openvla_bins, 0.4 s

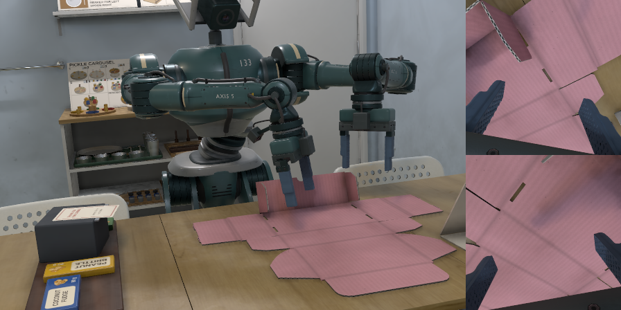R 140 77 1102, 22 97 14, 42 -22 88, 110. L 293 19 1165, 2 99 10, 84 4 -55, 84. Base. Camera 398, -6 -98 -21

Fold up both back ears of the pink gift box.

112 134 110 131 186 136 254 141 145 104 117 69 121 255 128 128 128
